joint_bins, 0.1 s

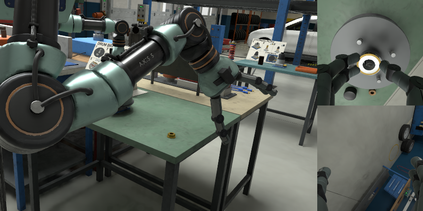R joints -16 31 138 7 -79 22, 460 -329 291, 69 -16 -71, 72 7 69, 126, tips 0 -75 145, 12 74 146, -12 74 147. L joints 1 54 87 52 -90 50, 416 541 168, -1 2 -100, -60 -80 -1, 30, tips 0 24 145, 12 -24 146, -12 -24 147. Torso joints 886. Base. Camera 26 -798 490, 40 86 -31, 91 -40 8

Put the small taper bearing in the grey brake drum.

128 128 128 128 128 128 255 128 128 128 128 128 128 128 128 128 126 128 127 128 130 133 32 128 128 128 128 128 128 128 128 128 128 128 128 128
